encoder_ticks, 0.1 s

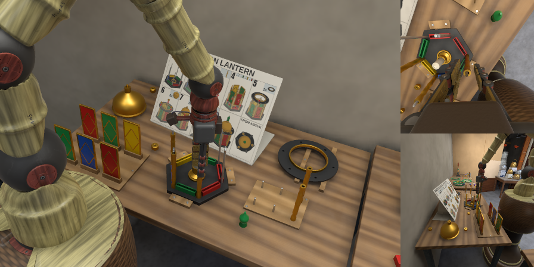R joints 19 -1 41 111 0 30 32, 424 -131 146, 0 0 -100, -77 -64 0, 32. Torso joints 244. Base. Camera -234 -559 929, 64 42 -65, 58 -81 4
2259,2036,2513,3306,2050,2386,2408,32,244,0,0,2048

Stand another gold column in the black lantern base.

2271,2005,2476,3308,2050,2452,2397,32,244,0,0,2048
